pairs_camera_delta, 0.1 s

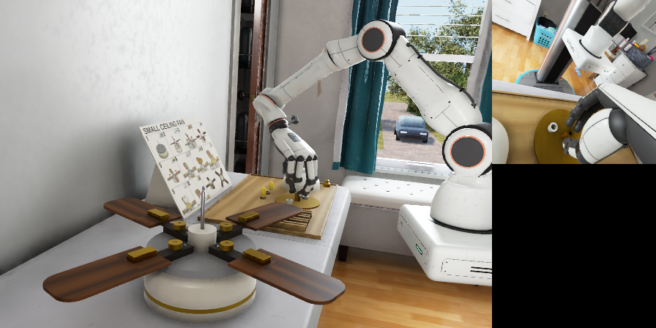R 164 80 1378, -5 98 22, 64 20 -74, 21, tips 22 46 176, 33 88 177, 9 88 177, -14 57 93, -30 55 84. Base. Camera 432, 5 -97 -23

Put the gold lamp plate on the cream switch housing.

position x=+0 y=+14 z=+2 rotation rx=-0.1 ry=+0.0 rz=+0.1 grip=+4 thumb thumb_x=+0 thumb_y=-3 thumb_z=+1 index index_x=+0 index_y=+2 index_z=+0 middle middle_x=+0 middle_y=+1 middle_z=+1 ring ring_x=+0 ring_y=+0 ring_z=+0 little little_x=+0 little_y=+0 little_z=+1
